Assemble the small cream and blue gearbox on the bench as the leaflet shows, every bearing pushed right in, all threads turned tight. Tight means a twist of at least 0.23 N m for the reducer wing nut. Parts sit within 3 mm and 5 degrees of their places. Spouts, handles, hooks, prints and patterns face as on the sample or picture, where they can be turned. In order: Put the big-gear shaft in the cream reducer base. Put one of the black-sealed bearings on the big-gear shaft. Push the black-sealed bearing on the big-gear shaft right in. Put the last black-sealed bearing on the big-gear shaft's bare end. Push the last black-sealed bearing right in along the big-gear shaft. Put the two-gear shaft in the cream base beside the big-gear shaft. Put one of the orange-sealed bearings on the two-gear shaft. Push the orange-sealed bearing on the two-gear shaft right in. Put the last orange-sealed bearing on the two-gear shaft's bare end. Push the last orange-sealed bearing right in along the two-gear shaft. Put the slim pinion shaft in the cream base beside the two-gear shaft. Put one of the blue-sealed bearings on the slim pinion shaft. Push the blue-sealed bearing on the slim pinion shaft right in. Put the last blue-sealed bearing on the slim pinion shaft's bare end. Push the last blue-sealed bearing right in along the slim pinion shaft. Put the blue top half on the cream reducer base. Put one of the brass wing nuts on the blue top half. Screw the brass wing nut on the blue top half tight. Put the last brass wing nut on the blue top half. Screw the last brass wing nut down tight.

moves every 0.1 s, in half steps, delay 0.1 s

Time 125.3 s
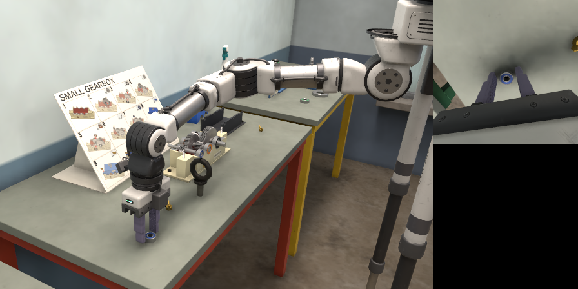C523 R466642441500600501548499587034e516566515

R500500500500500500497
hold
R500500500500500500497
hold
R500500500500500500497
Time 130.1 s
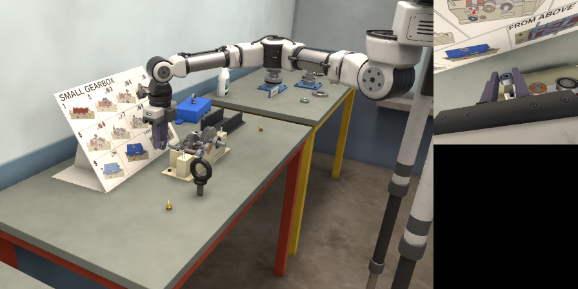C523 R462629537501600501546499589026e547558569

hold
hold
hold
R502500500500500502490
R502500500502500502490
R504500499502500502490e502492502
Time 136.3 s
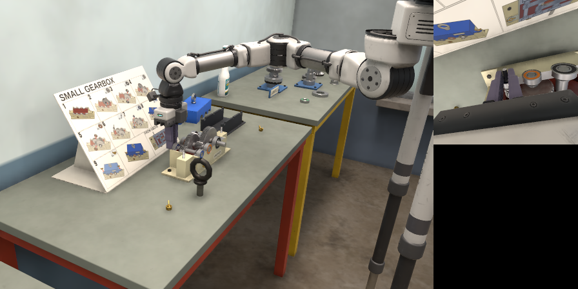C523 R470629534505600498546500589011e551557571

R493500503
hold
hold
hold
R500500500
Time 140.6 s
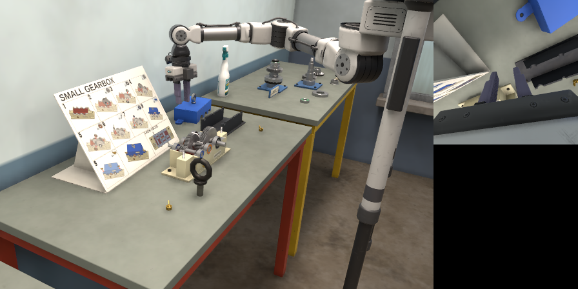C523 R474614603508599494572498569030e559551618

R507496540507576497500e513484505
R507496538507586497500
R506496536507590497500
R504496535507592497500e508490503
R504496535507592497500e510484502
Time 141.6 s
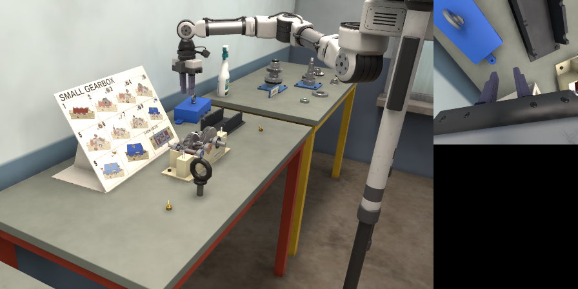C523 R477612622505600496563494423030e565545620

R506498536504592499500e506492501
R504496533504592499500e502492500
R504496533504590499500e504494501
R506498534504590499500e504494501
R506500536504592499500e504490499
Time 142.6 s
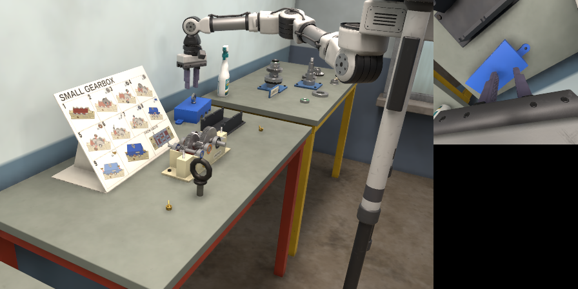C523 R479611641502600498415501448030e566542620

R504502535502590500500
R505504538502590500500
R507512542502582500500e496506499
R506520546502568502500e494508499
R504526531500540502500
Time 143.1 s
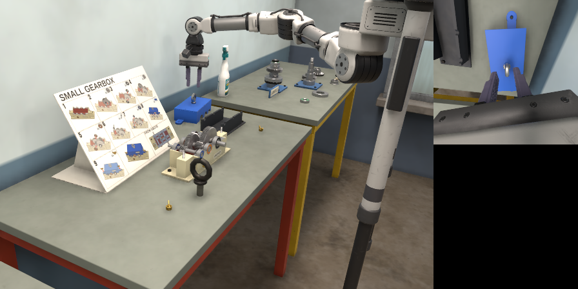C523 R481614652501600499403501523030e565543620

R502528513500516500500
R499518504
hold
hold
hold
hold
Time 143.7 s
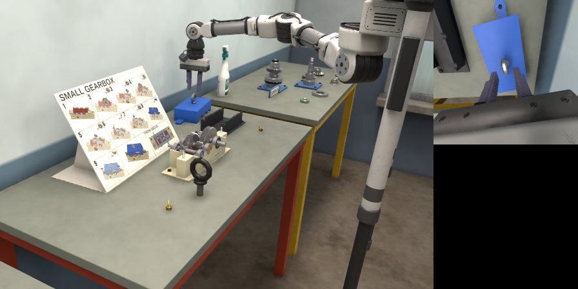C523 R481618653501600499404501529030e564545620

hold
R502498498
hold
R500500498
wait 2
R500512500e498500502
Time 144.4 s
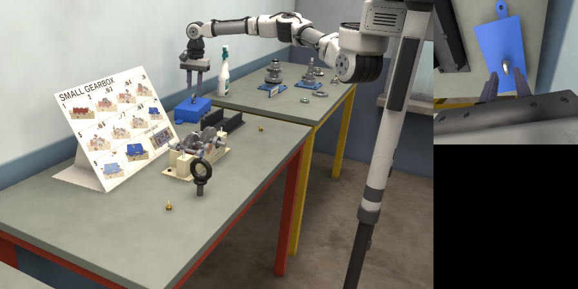C523 R481618653501600499404501529030e565545620

R500524498e500504502
R500538498e498512502
R500546500
R500540502
R500530500
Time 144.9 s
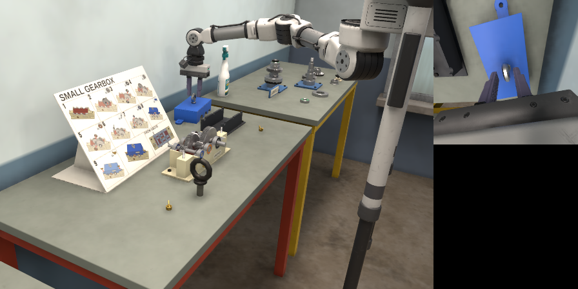C523 R481626653501600499404501529030e564549620

R500516500
hold
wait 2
R500498500500500500470
hold
R500500500
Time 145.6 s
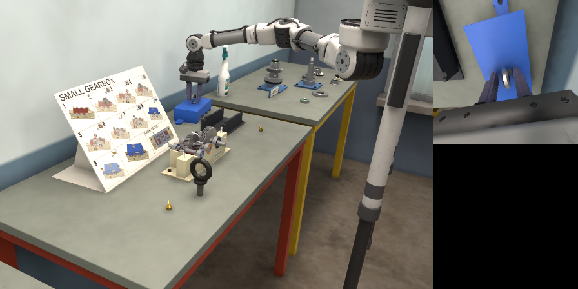C523 R481629653501600499404501529030e564550620

hold
hold
hold
hold
hold
R500492500
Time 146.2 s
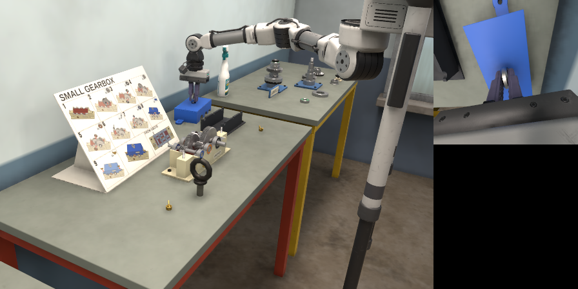C523 R481629653501600499404502529010e563550620

R500478500
R503456496502498502500
R504428489502496502500
R512408468502482500500e532440504
R523390441500460500500e546428506
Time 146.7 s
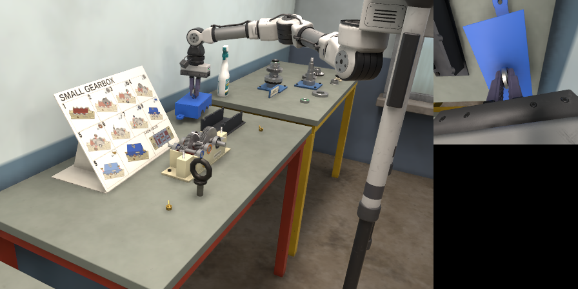C523 R483618650501600500403501523010e568543621

R531392420500438500500e558426505
R533406410500420500500e555438502
R532426404500410500500e547454500
R525440397500408500500e539466499
R522452392500408500500e527474499
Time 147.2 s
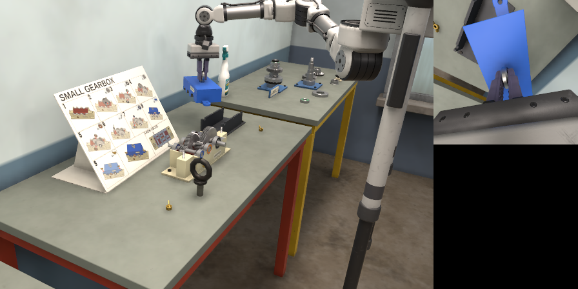C523 R491598626501600500413501451010e581529622

R519462388500408500500e514484499
R515472385498408500500e505488497
R512480382498406500500e492496497
R510484382500406500500e482502497
R508488381500408500500e472504495
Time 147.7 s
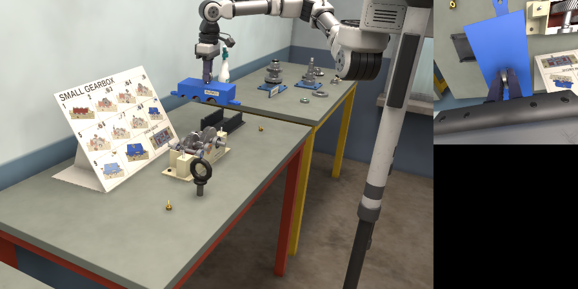C523 R495593596501600500483500401010e582528622

R503490383498408500500e463506493
R499490384498408500500e451508489
R497490384500408500500e442510485
R491490382500408502500e431510477
R485494381498418500500e420510469
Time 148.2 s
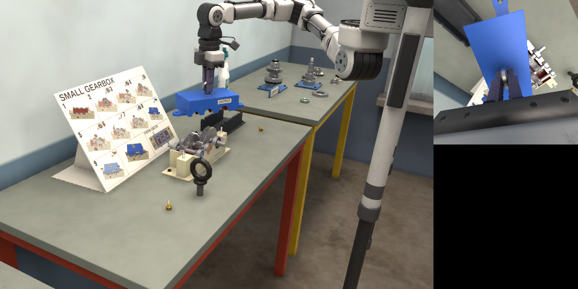C523 R495593564501600500566500425010e567531618

R477500380498434500500e412508459
R478516400500456502500e424512462
R487536441500478502500e451520477
R496542477e477522492
R501534496e492514499
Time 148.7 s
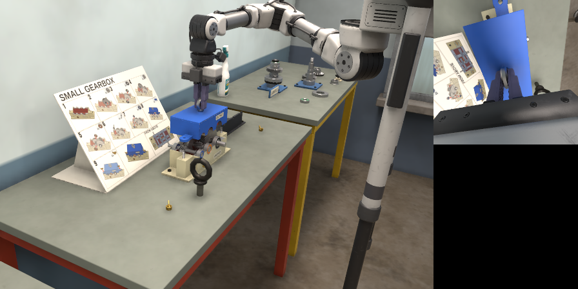C523 R491602543500600500589499454010e551536611

R502518500e496510499
R502500502e500502500
Re500496498
hold
R500488500500500500500
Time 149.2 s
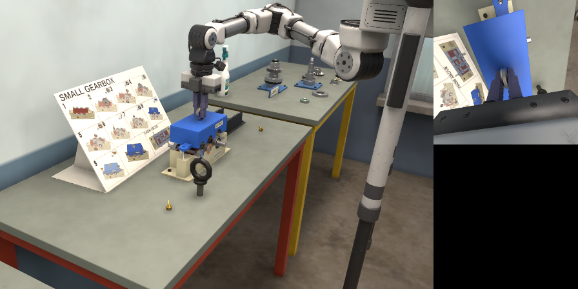C523 R491605543501600500589499454010e550538611

R500492500
R502500498502500500500
R502504498
R502506498
R500506500
R500508500e498504500
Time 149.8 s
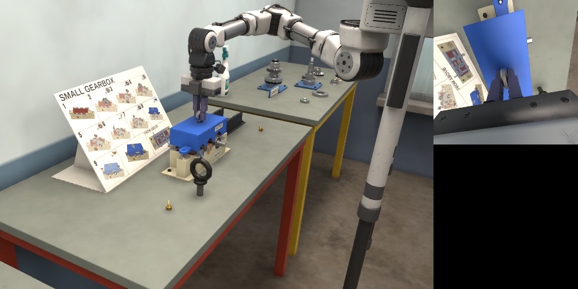C523 R491609543501600501589500454010e550539611

R500508500e496502497
R500504500e496502497
R500500500e500500500
Re502496500
hold
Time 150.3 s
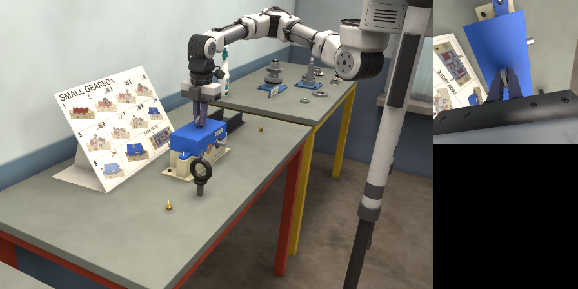C523 R491612543501600501589499454010e549540611

hold
hold
R500490500
hold
hold
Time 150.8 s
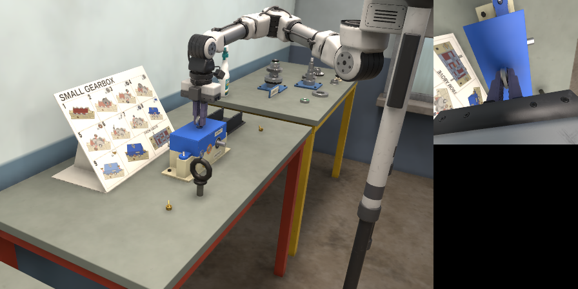C523 R491612543501600501589499454010e549540611

hold
R500500500500500500510
R500500500500500500508
R500502500
R502504500
R502504500
hold
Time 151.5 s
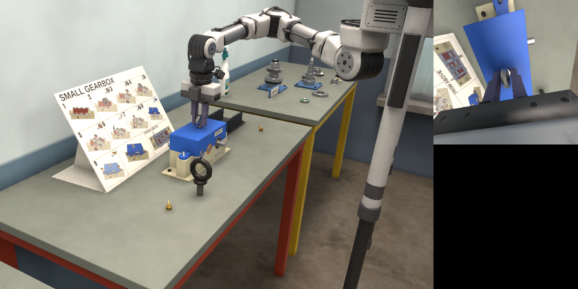C523 R491612543501600501589500454018e549541611

hold
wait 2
R500498500
hold
R500488500
R500476500
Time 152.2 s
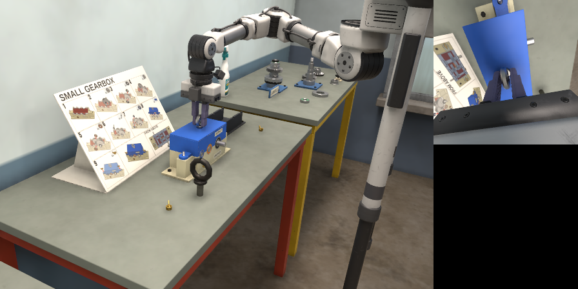C523 R491611543501600501589499454018e549540611

R500462498
R500452500
R514456515500498500500e523472508
R528466536500496500500
R549488564500488500500
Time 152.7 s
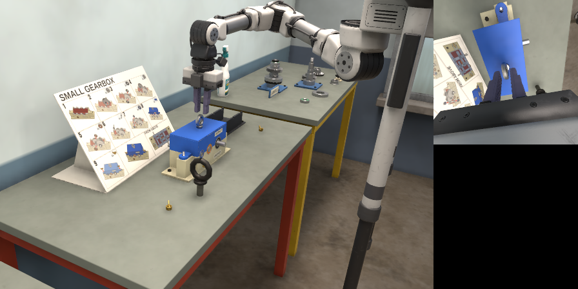C523 R493601546501600501589500455018e554535613

R566514585500480500500e598512553
R574530595500472500500e613518551
R576536595500466500500e618524544
R574540595500466498500e619528536
R574542595500466498500e621528526
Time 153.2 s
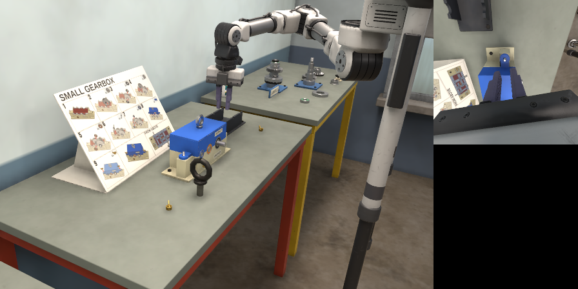C523 R512608571500600500598500480018e584541626

R574540595500464500500e623526515
R576540595500464500500e623524504
R576540595500464498500e615518495
R574540595500464498500e610518488
R572544593502466500500e605518481
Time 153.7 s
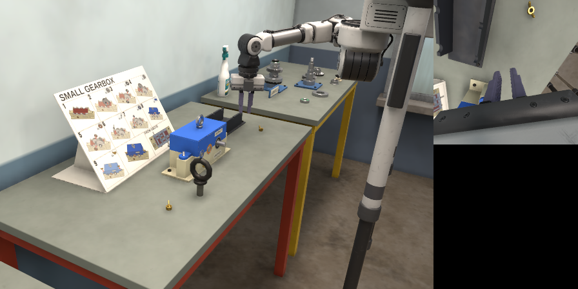C523 R532619597500600499599500513018e617547626

R572546593502468500500e598518475
R564552581500474500500e573518477
R553554567500484498500e556524482
R533548543502492500500e527522489
R513538517
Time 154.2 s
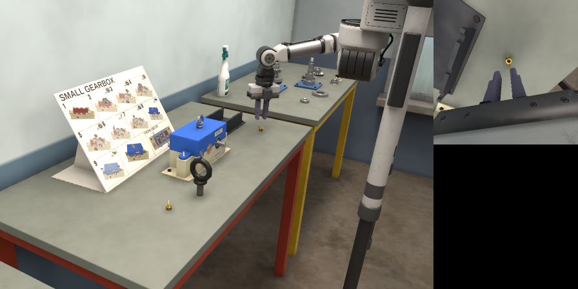C523 R547633616500600500595500532018e636553621

R501520504
R500508500
hold
hold
R498508500
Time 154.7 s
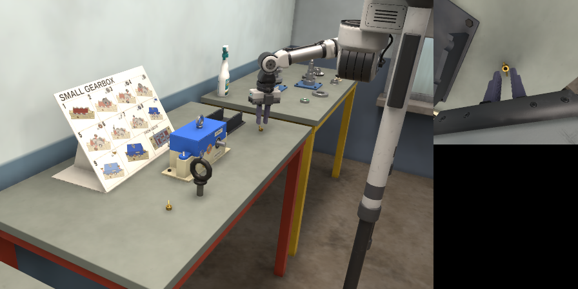C523 R547635616500600500595500532018e636554621

R498518502
R500524502498500498500
R500522502
R500512500500500500500
hold
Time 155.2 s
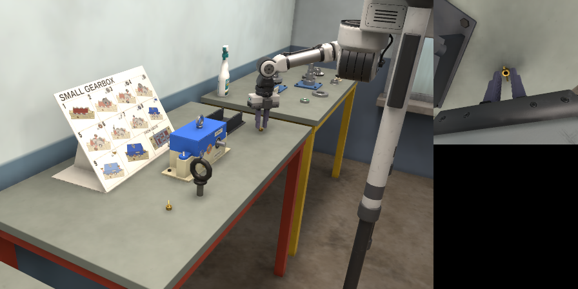C523 R547640617501600500595499532018e635557622

R500500500
hold
hold
hold
R500500500500500500482
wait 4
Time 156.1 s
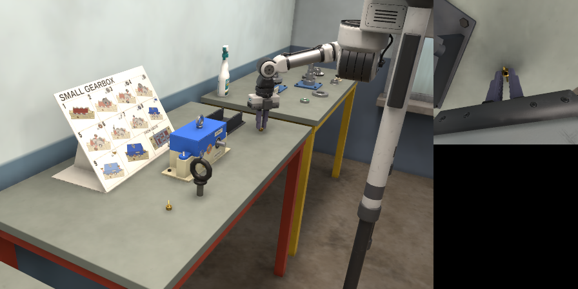C523 R547640617501600500595500532003e635557622

hold
R500494500
R500482500
R496468491
R484456479
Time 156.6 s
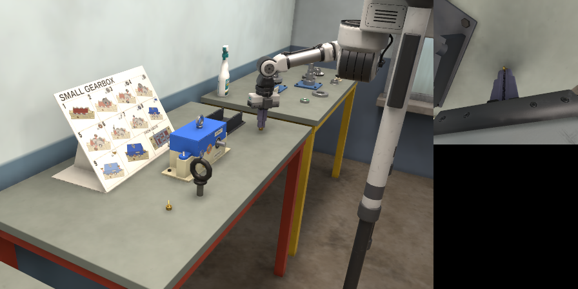C523 R547638616501600500595500532002e635556622

R465450457500496500500e467476512
R447448433500492500500e441474520
R434448419500490500500e418476524
R429452412500490500500e408482524
R427458409500490500500e395484517
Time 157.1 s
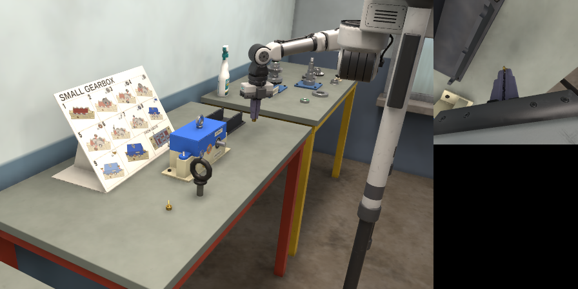C523 R535624601501600500593499538002e618549627

R425460409500490500500e388484512
R425460409498490500500e385488505
R426464407498490502500e383488497
R431480412500492502500e388492489
R439496424500494500500
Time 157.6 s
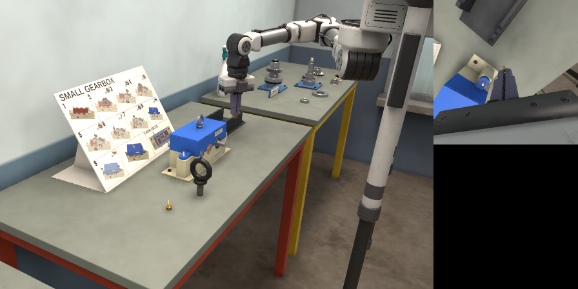C523 R515614576501600500589499546002e586546627

R457512447
R480526476
R497524495500500502500
hold
R502502502
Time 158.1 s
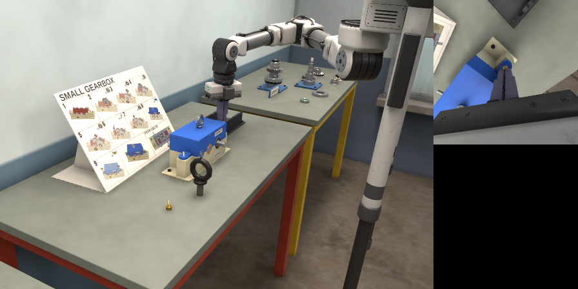C523 R508618566501600500588499548002e577549625

hold
hold
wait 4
R500508502
R500514502
R500516500
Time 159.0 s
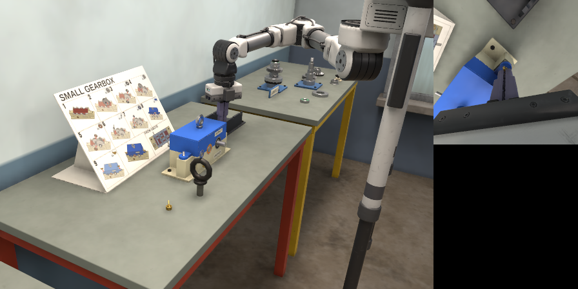C523 R508619567501600500588499548002e577549625

R500514500502508502500
R500510500502548502500e500500500
R500504500500590500500e498498500
R500502500500610500500
R500502500500614500500e498504500
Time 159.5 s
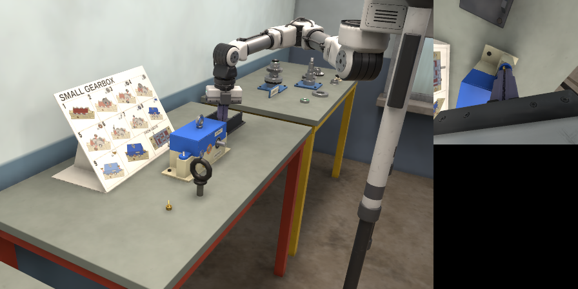C523 R508621567500600501600500494002e577550625

R500502500500614500500
R500502500500614500500e498500500
R500502500500614500500
R500502500500614500500
R500502500500614500500e500506500
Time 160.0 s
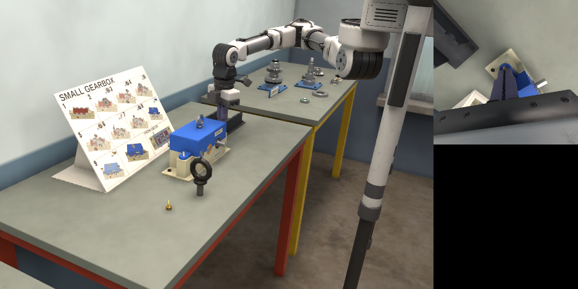C523 R508621567501600501534500406002e576551625

R500502500500612500500
R500502500500612500500e502498500
R500502500500606500500
R500502500500568500500
hold
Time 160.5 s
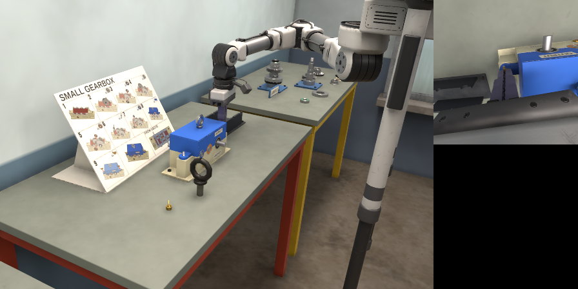C523 R508621567501600500455501411002e577552625

hold
hold
R501502504500500502528
R504502509
hold
R504502509
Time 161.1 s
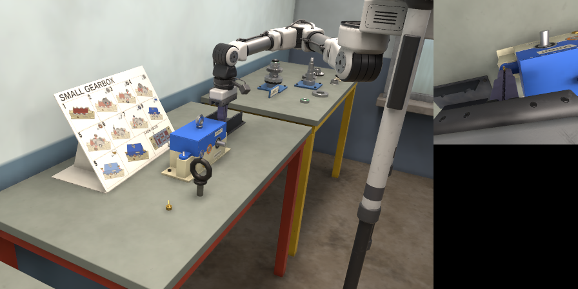C523 R509621567501600499453500412015e578552626

R502500502500498500500
hold
hold
R497500504
R487498516
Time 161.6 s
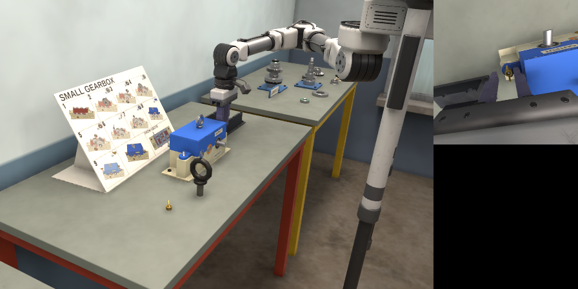C523 R509621568501600499454500411030e579552626

R478498529
R490500535
R510502532e529496507
R533502520e537490507
R544502502
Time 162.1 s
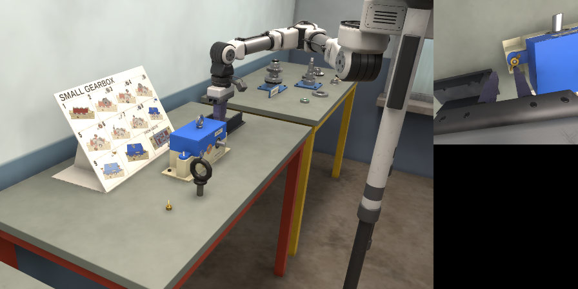C523 R508621575501600499454499411030e583552627

R542502483
R532500467
R513500462
R490500466
R469500480
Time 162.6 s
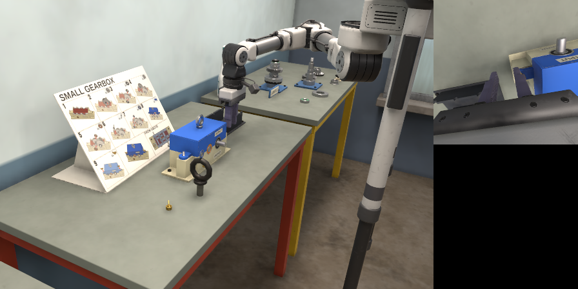C523 R515622569500600500454500411030e584552627

R456500498
R456500518
R465500534e494496499
R489500539
R512500535
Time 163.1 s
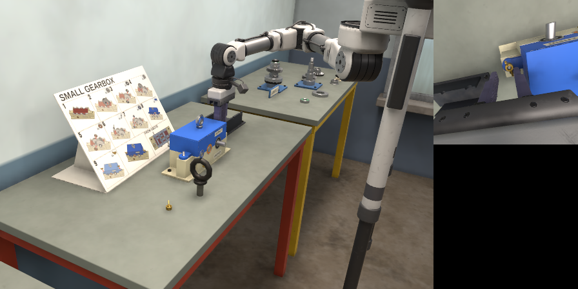C523 R506622572501600499454500411030e579552626

R531502520
R542500502
R542500481
R534502468
R513502464e484496497
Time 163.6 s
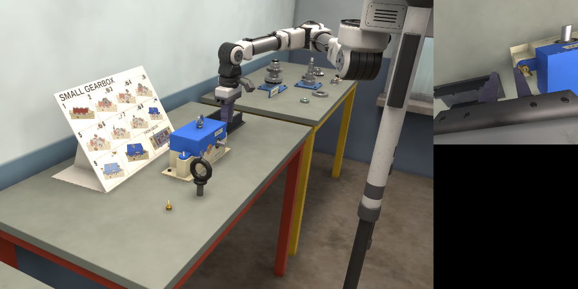C523 R514622573500600499454499411030e587553627

R490500468e467496494
R471500482e463500493
R460500497e469502494
R471500503
hold
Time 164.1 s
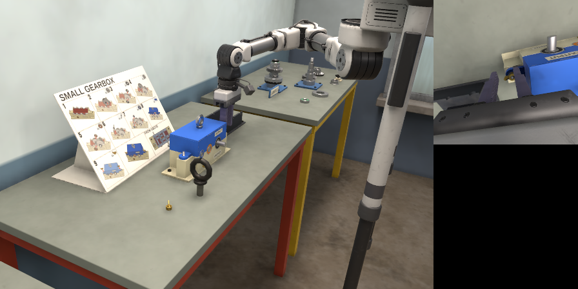C523 R510622568501600499454500411030e579552626

hold
R500500500
R497500504
R485500516500500502500
R475500528
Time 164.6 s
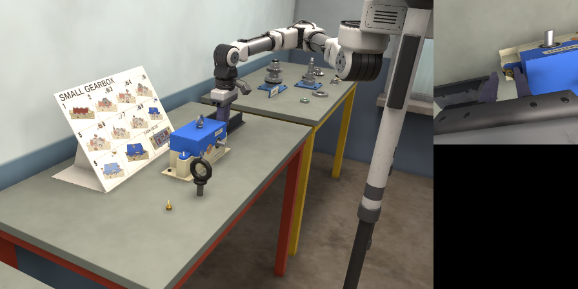C523 R509622569501600499454500411030e579552626

R488500534
R510500532
R531500520
R542500502e537492507
R542502481e526490505
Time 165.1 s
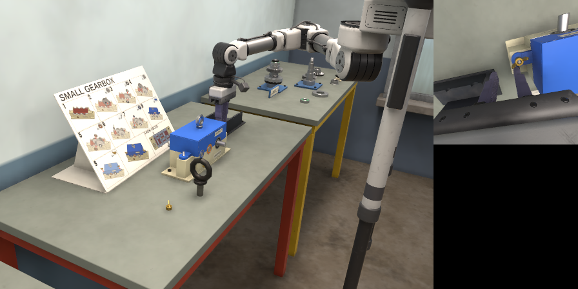C523 R510622575500600499454499411030e586552627

R534502468
R513502464
R488500465
R469500480
R456500496
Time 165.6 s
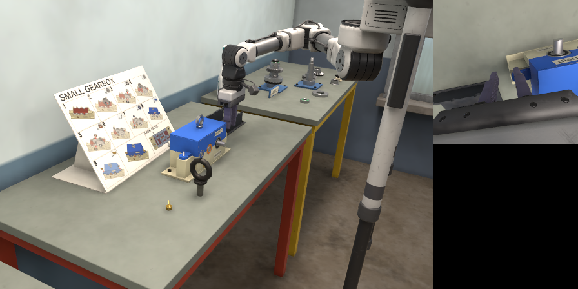C523 R513622568500600499454499411030e582553626

R456500516
R465500534
R489500539
R512500535e528492505
R531500518
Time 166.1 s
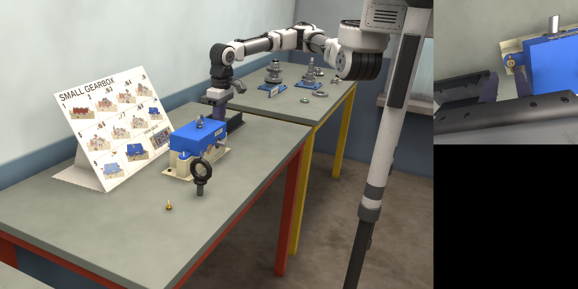C523 R506622573500600499454499411030e581553626

R540500501
R527502495
R511500498
hold
R500500500
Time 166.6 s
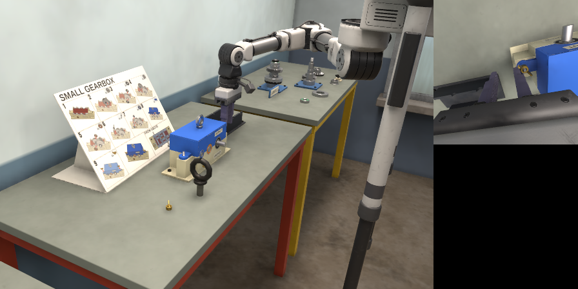C523 R512622575500600499454499411030e586552627

R500498500500500500480
R497490504
R495482505500498500500
R492482499500484500500
R488484486500464500500
R487490473502444500500e472488495
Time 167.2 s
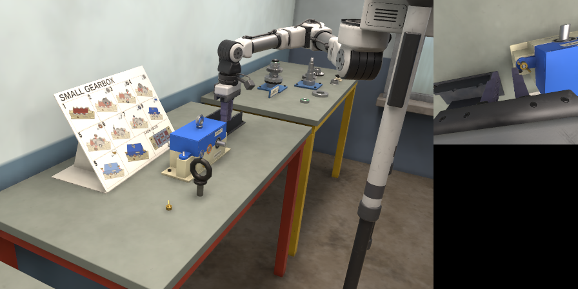C523 R511619574500600499462499408011e585551627

R488498467502432500500
R490506468500434500500
R491512474500448500500
R495518485500470500500
R499520494
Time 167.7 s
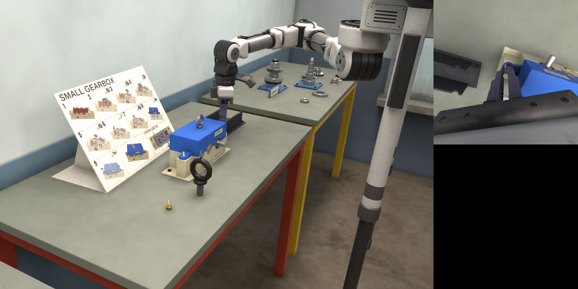C523 R508621567500600499516499401010e578552625

R500514500500498500500
hold
R500500500
hold
R500500500500508500500
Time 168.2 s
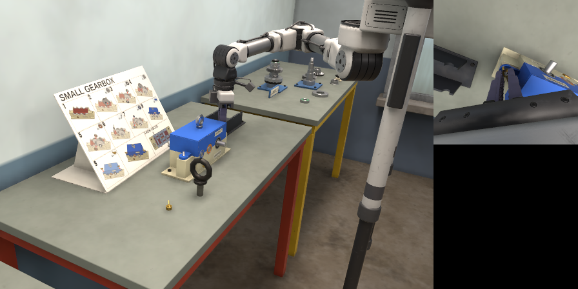C523 R508622567500600499517499401010e577553625

R500500500500540500500e500494500
R500500500500572500500
R500500500500576500500
R500500500500566500500
R500500500500562500500e500500500
